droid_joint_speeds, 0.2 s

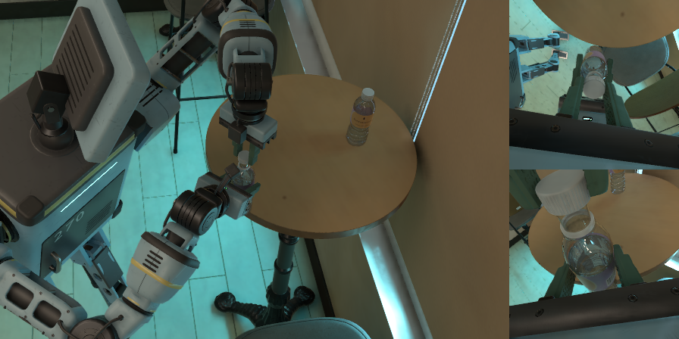R joints 92 1 -60 98 -100 58 -1, 383 222 1220, -3 90 -44, 100 3 0, 49. L joints -12 142 60 98 -43 98 138, 383 217 1319, 0 0 -100, 100 -5 0, 29. Torso joints 481. Camera 872 -575 2379, -33 56 -77, 82 57 6

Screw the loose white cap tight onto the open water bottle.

[0.00, 0.00, 0.00, 0.00, 0.00, 0.00, 0.00, 0.57, 0.00, -0.01, -0.01, 0.04, -0.01, -0.03, 0.01, 0.77, 0.000]
